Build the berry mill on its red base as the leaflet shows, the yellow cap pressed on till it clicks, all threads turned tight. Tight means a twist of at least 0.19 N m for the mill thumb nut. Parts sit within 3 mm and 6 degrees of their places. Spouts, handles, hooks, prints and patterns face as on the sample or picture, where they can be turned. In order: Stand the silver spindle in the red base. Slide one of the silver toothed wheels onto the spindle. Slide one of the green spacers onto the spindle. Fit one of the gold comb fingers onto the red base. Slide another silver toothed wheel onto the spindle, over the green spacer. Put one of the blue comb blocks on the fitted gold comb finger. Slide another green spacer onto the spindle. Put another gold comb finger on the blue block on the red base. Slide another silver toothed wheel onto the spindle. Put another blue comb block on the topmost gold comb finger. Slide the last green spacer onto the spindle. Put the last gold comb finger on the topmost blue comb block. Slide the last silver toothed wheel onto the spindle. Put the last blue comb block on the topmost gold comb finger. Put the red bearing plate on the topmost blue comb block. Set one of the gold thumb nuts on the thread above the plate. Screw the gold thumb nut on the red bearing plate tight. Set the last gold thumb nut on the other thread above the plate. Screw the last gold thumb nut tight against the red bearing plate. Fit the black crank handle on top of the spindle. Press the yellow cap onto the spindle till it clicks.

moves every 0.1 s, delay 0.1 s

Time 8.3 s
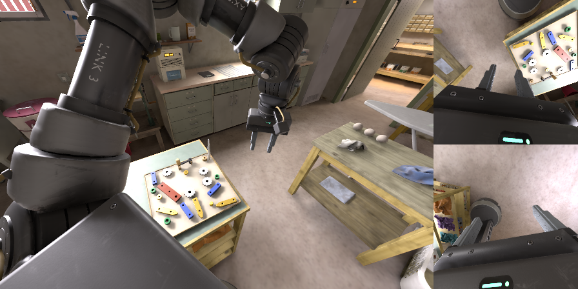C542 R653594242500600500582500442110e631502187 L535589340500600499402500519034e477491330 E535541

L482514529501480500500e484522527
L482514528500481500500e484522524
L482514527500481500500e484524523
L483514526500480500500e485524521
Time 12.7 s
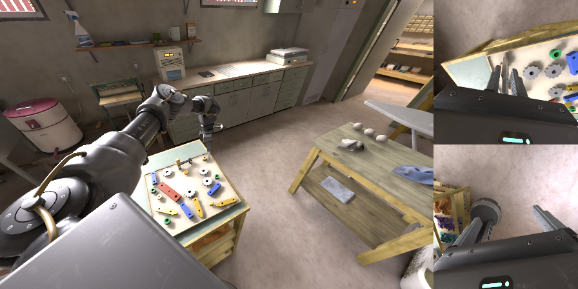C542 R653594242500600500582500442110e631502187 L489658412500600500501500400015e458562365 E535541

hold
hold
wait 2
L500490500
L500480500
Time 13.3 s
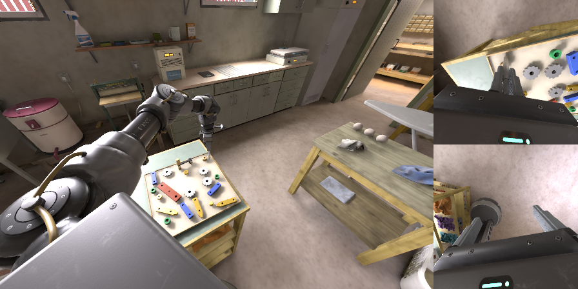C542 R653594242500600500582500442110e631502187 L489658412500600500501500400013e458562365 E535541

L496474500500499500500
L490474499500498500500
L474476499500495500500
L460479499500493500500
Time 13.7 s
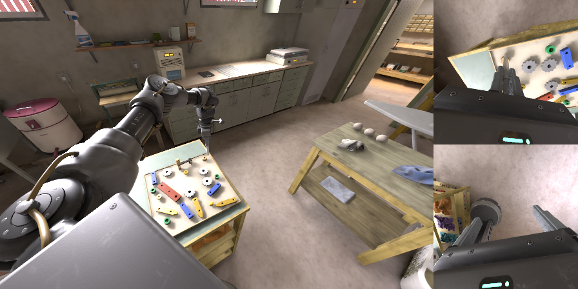C542 R653594242500600500582500442110e631502187 L486647413500600500504500400013e454556365 E535541

L450484499499491500500
L447487499499490500500
L446491499500490500500
L448493499500491500500
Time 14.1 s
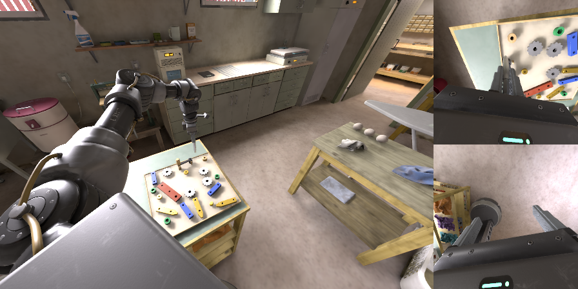C542 R653593242500600500582500442110e631502187 L468642412500600499515499401013e437550364 E535541

L455496498500492500500
L464499499500494500500
L474503500500496501500
L483505500500497501500
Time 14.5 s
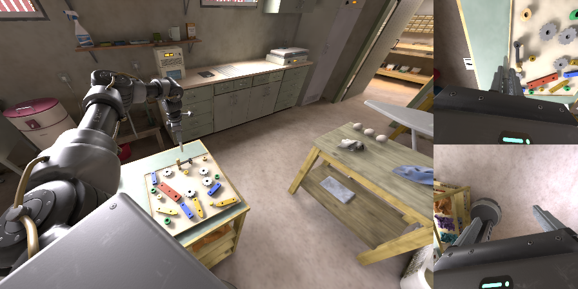C542 R653593242500600500582500442110e631502187 L449640412501600500526500404013e422550361 E535541

L492504500
hold
hold
hold
B500500504
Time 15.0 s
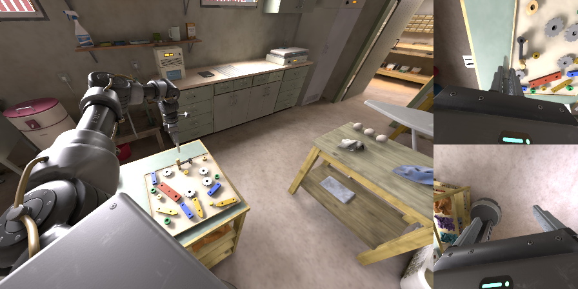C542 R653594242500600500582500442110e631502187 L444641412500600500529500404013e420551360 E535541

B500500513
B500500528
R499500501 L498500500 B500500543
R498499502 B500500555
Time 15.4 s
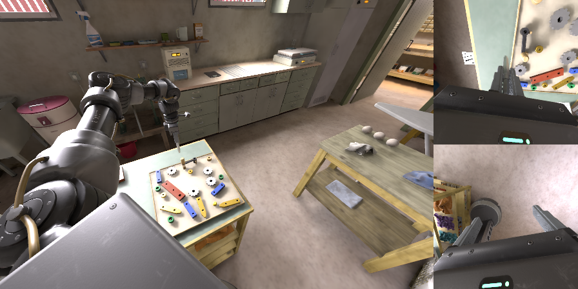C542 R653594243500600500582500442110e630502185 L444641412499600500529500404013e422551362 E535541

L497500500 B500500565
R499499501 L498500499 B500500571
B500500575
L500499499 B501500574
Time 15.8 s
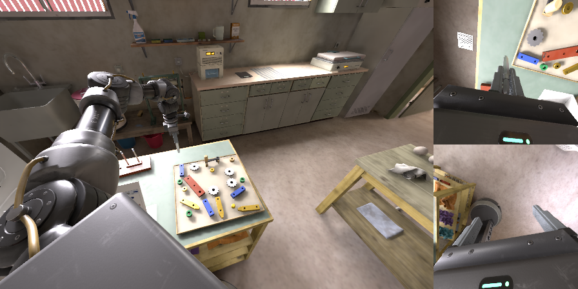C542 R653594243500600500582500442110e630502183 L444642412500600500529500404013e424551362 E535541

B501500570
R500500500 B501500564
B501500555
B501500543
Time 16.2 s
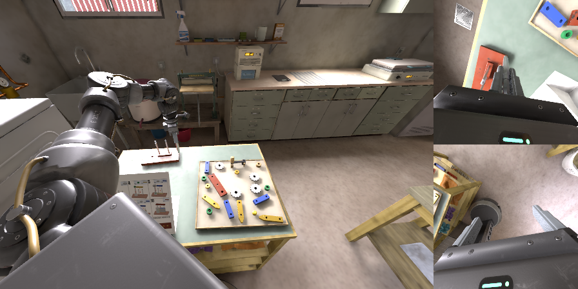C542 R653594243500600500582500442110e630502185 L444642412500600500529500404013e422551361 E535541

R501500497 L502498499 B501500531
B501500515
R501501497 L503498500
hold
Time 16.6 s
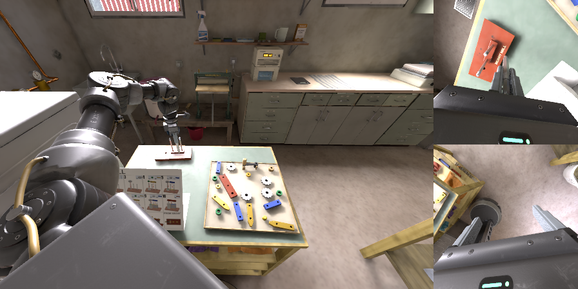C542 R653593243500600500582500442110e631502187 L444642412500600500529500404013e420551360 E535541

hold
hold
L499500500
hold
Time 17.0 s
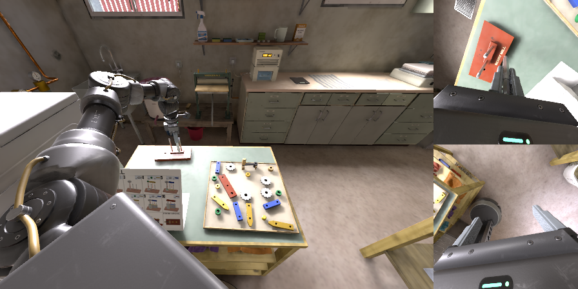C542 R653594242500600500582500442110e631502187 L444641412500600500529500404013e420551360 E535541

hold
R501500499
hold
hold
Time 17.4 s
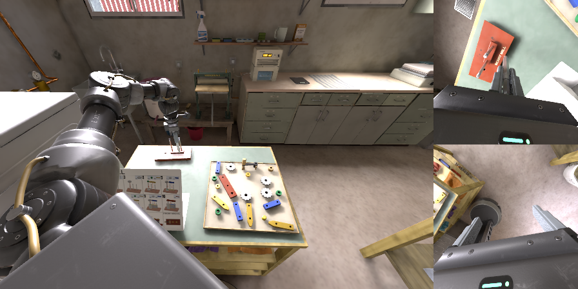C542 R653594242500600500582500442110e631502187 L444641412500600500529500404013e420551360 E535541

L491497496500498500500
L480496494500496500500
L465500495500492499500
L455507501500489500500
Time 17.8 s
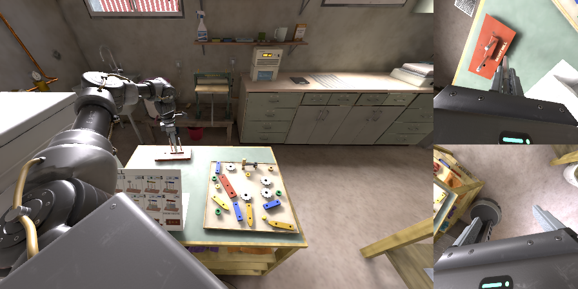C542 R653594242500600500582500442110e631502187 L439641411500600500533500406013e416550359 E535541

L453513512500487500500
L459516523500488500500
L471517528500490500500
L482516526500492501500
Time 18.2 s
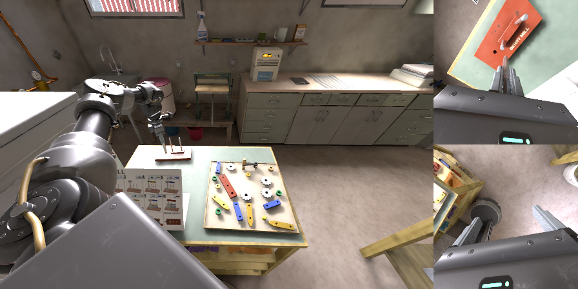C542 R653593242500600500582500442110e631502187 L421646417501600499549499413013e415555358 E535541

L492514518501496501500e538529511
L498511509
L499507502
L499502500
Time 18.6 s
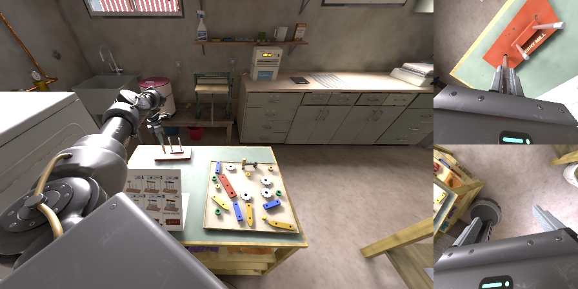C542 R653593242500600500582500442110e631502187 L417652423500600500554500416013e428566362 E535541

hold
hold
hold
hold
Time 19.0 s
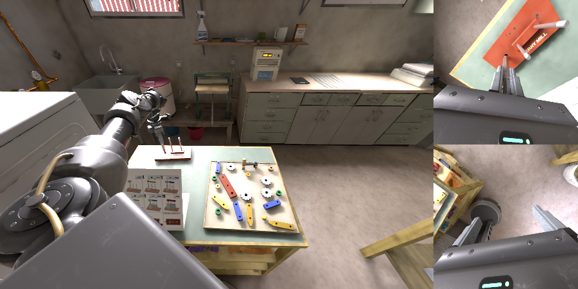C542 R653593242500600500582500442110e631502187 L417652423500600500554500416013e429567363 E535541

hold
hold
L501499500
hold
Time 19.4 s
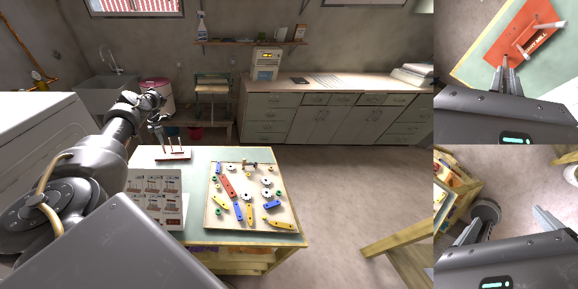C542 R653593242500600500582500442110e631502187 L417652423500600500554500416013e429567363 E535541

hold
L500499499500499500500
hold
L500500499500499500500
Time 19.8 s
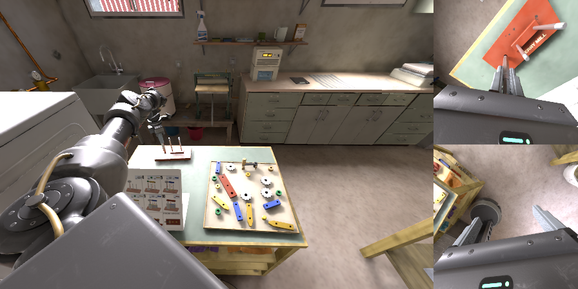C542 R653593242500600500582500442110e631502187 L417652423500600500554500416013e429566363 E535541

L500502499500499500500
L500504500
L499505500
L500505500
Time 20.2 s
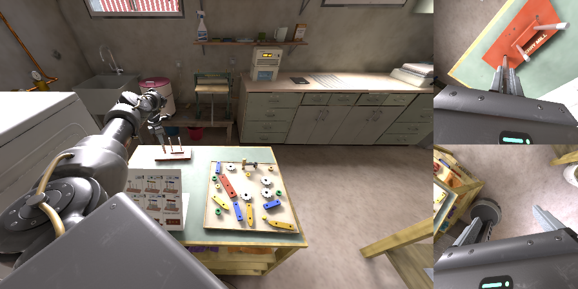C542 R653593242500600500582500442110e631502187 L417654423500600500555500416013e429567363 E535541

L500505499
L500505499
L500505499
L500505500
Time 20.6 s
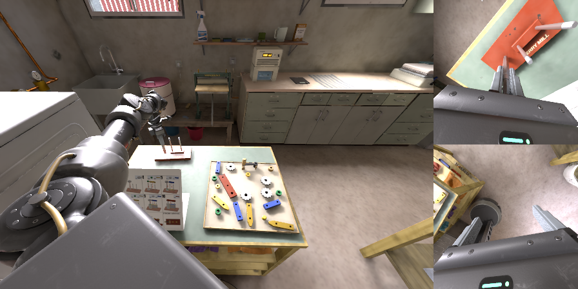C542 R653593242500600500582500442110e631502187 L417656423500600500555500416013e429569363 E535541

L500505500500500500510
L500502499500500500508
L500500499
hold
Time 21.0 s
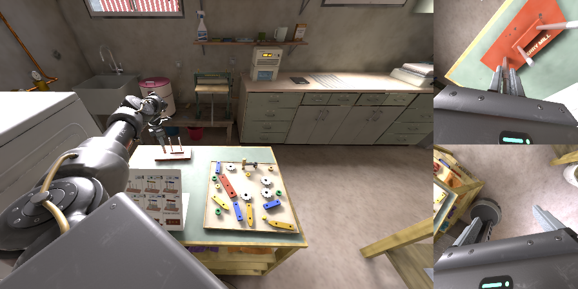C542 R653593242500600500582500442110e631502187 L417658423500600500555500416016e430571362 E535541

hold
hold
hold
hold
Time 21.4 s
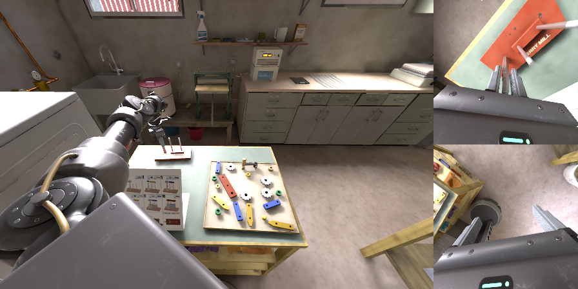C542 R653593242500600500582500442110e631502187 L417658423501600500555500416021e430570362 E535541

hold
hold
hold
hold
L499500501
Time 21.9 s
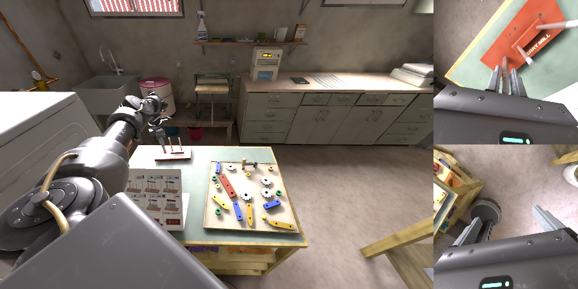C542 R653593242500600500582500442110e631502187 L417658423501600500555500416021e430570363 E535541

hold
L500500500
hold
hold
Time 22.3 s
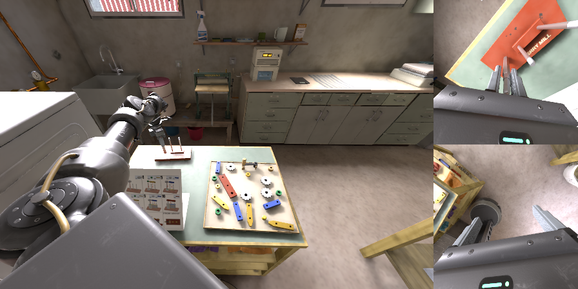C542 R653593242500600500582500442110e631502187 L417658423500600500555500416021e431571363 E535541

L500489500
L500477500
L500462499
L500454498
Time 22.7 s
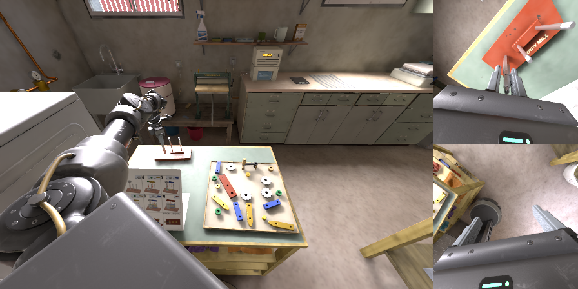C542 R653593242500600500582500442110e631502187 L417653423501600500555500416021e429567362 E535541

L500457499
L503467498500499500500
L514480496500498499500
L527491492501496498500
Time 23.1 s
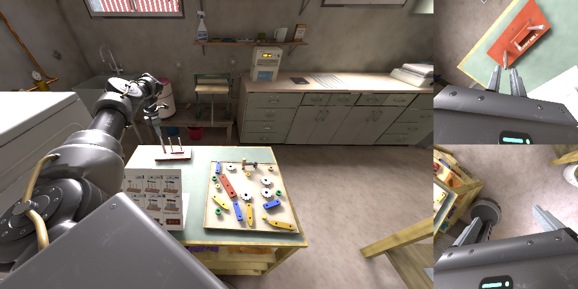C542 R653593242500600500582500442110e631502187 L418636423501600500555500417021e425555362 E535541

L540501489502494496500
L549505487504493495540
L555509486504492495540
L555512485504492495540
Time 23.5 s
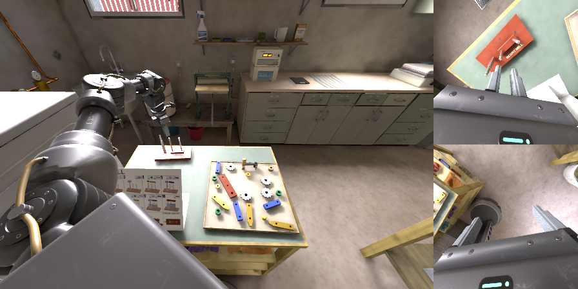C542 R653593242500600500582500442110e631502187 L433635419505600504562500421021e415552359 E535541

L555514485505491494540
L554515486505491494540
L553516486505491494540
L553516486506490494531
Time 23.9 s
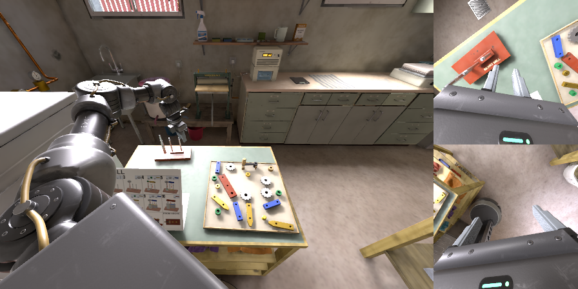C542 R653593242500600500582500442110e631502187 L456641413511599512571501430037e412556358 E535541

L552517487506490494500
L554517486506490494500
L552518487506490495500e524511508
L552518486506491495500e530510509
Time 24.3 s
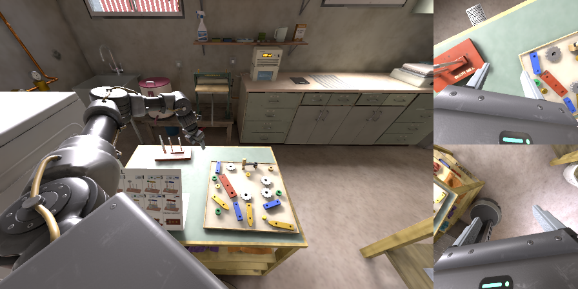C542 R653593242500600500582500442110e631502187 L478647407516596522580500441068e418561360 E535541

L551519487506491496500e532515508
L551519487507491496500e537518507
L550520487506492496500e541518505
L547521487506493497500e542517504
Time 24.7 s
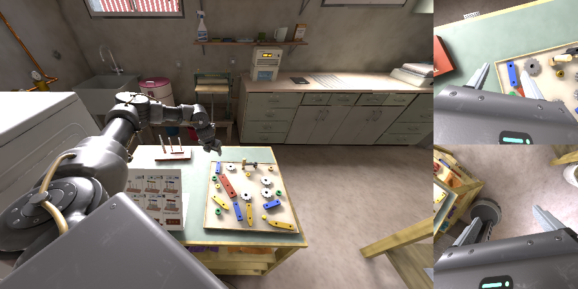C542 R653593242500600500582500442110e631502187 L500656401518592534588500452068e433567363 E535541

L541519489505493498500
L533517491504495498500
L524514494503496498500
L514512496
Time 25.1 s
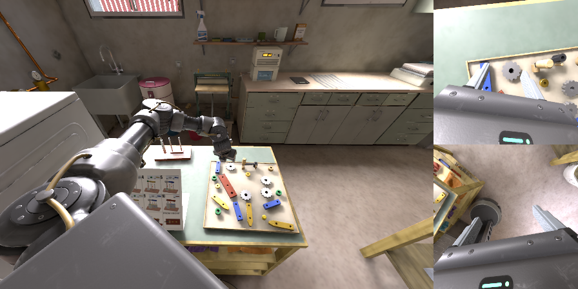C542 R653593242500600500582500442110e630502187 L517663397518589542592500461068e449574364 E535541

L505507498501499500500
L501503500
hold
hold
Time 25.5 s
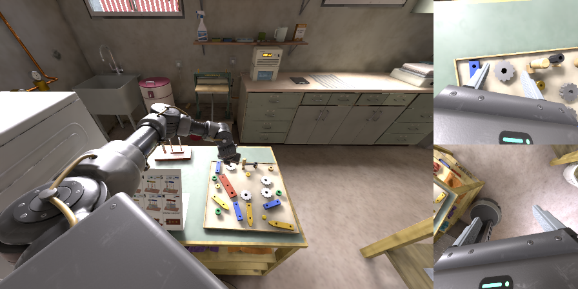C542 R653593242500600500582500442110e631502187 L521667396518588544593500463068e454577363 E535541

L500507500500503500500
L501516501500505500500
L500521501500504500500
L500520501
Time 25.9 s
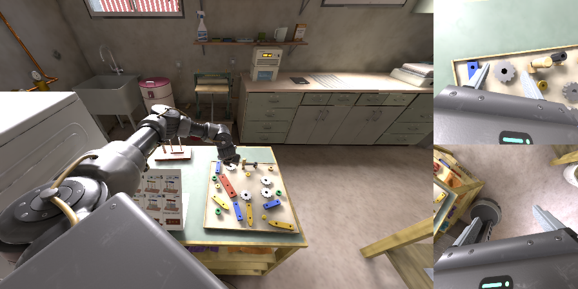C542 R653593242500600500582500442110e631502187 L521670396519588543592500460068e453579363 E535541

L500517500
L500513499
L500507499
hold
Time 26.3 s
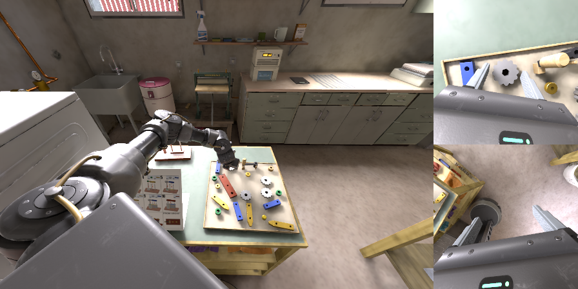C542 R653593242500600500582500442110e631502187 L522677396520588543591500459068e454583362 E535541

hold
L500499500500500500460
L500499500500500500460
L500500500500500500460
L500500500500500500460
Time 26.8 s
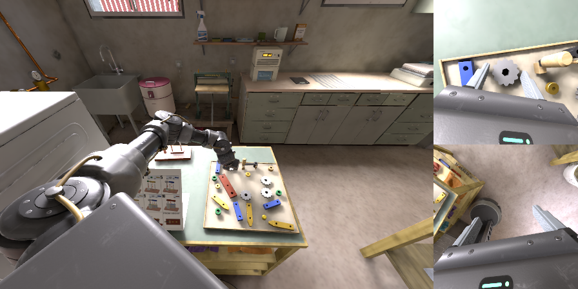C542 R653593242500600500582500442110e631502187 L522678396520588543591500459062e454583362 E535541

L500500500500500500490
L500500500500500500490
L500500500500500500490
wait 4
L499491500
L497482501
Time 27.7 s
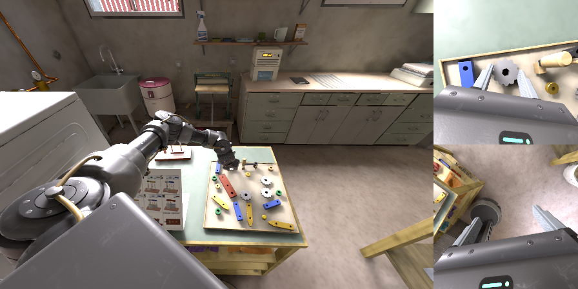C542 R653593242500600500582500442110e631502187 L522678396520588543591500459052e454584362 E535541

L489476503500502500500
L479474506500504500500
L466473509500505500500
L458474511499506500500
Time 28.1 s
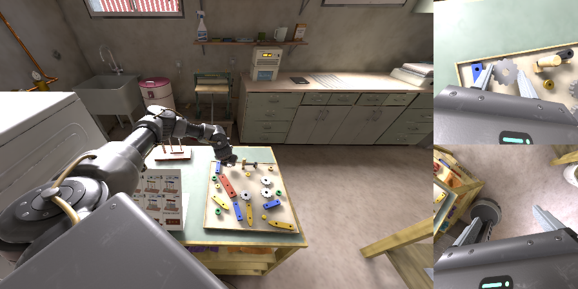C542 R653593242500600500582500442110e630502187 L517669397521588543590500456052e447578363 E535541

L454476512499507500500e450478496
L452477513500507500500
L453478512500507500500
L452479512500508500500
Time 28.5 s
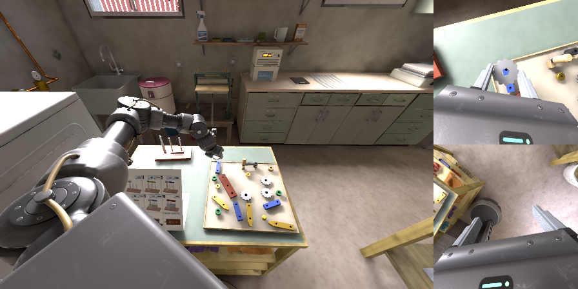C542 R653593242500600500582500442110e631502187 L499659402525588540585500448052e427569362 E535541

L452480513500508499500
L451480513500508500500
L451481513500509500500
L452481513500509500500
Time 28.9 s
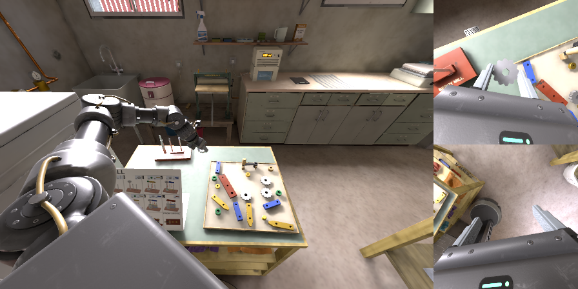C542 R653594242500600500582500442110e631502187 L478650408529588537579500438052e407564355 E535541

L451482513500508500500
L451482512500508500500
L451483512500508500500
L450484513500508500500
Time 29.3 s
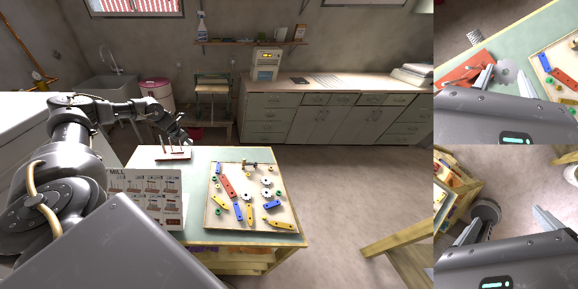C542 R653594242500600500582500442110e631502187 L458643413534588533570499429052e394561347 E535541

L450484514500507500500
L451485513500507500500
L451486513500507500500
L453489512500506501500
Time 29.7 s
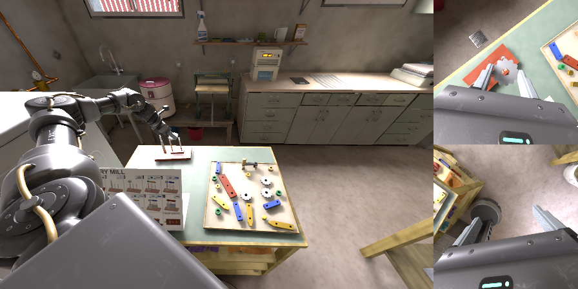C542 R653593242500600500582500442110e631502187 L439637418537588529563499422052e388560343 E535541

L461493510500504501500e504493503
L471498508500503501500e506495506
L482504505501502500500
L492510502
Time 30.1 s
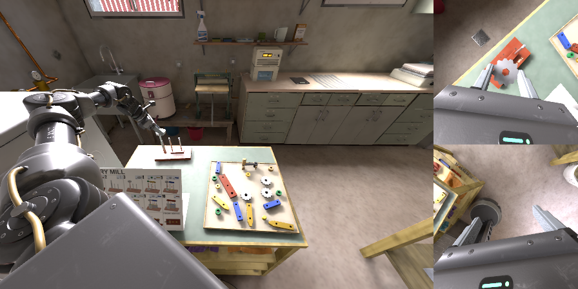C542 R653593242500600500582500442110e631502187 L420633423540588526556499417052e389558344 E535541

L498507501
L500503500
hold
hold
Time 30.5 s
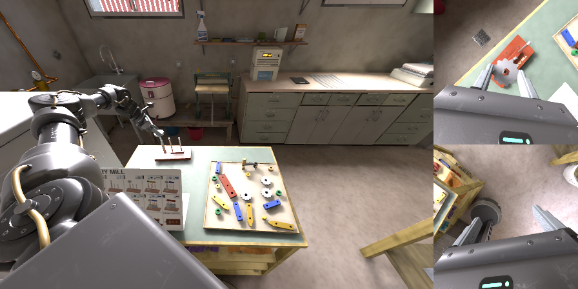C542 R653593242500600500582500442110e631502187 L418636424540588526555500417052e390559344 E535541

L500506500
L500515500
L500521500
L500523500
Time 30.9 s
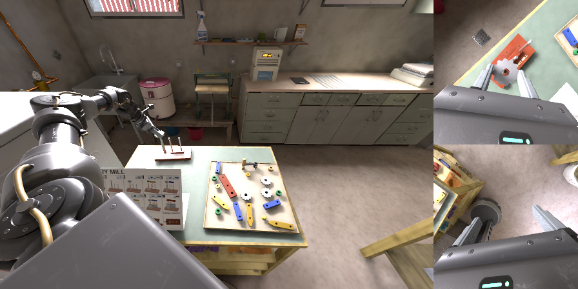C542 R653593242500600500582500442110e631502187 L418639424540588526555500417052e390560344 E535541

L500523500
L500522500
L501519499
L501514499
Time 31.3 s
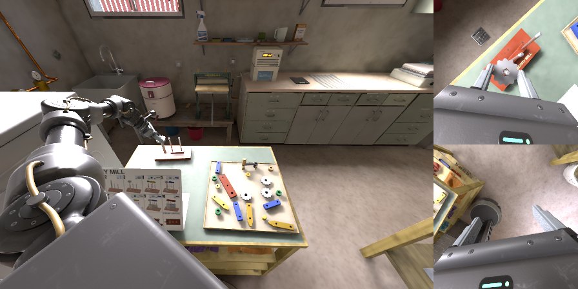C542 R653593242500600500582500442110e631502187 L418649424540588526555500417052e392564345 E535541

L500508499
L499502500
hold
L500499500
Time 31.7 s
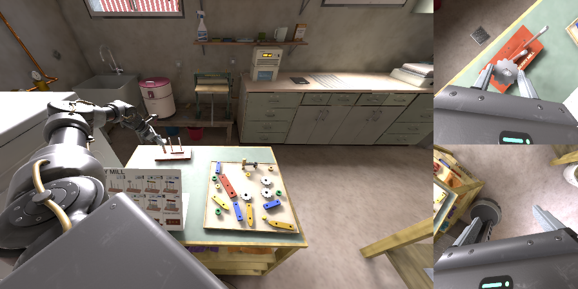C542 R653593242500600500582500442110e631502187 L418653423540588526555500417052e393565346 E535541

L500501500
L500508500
L500517500
L500527500
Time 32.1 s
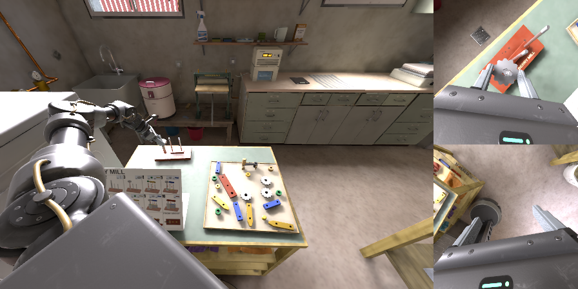C542 R653593242500600500582500442110e631502187 L418654424540588526555500417052e393566346 E535541

L500532500
L500534500
L500532500500500501500
L500525499
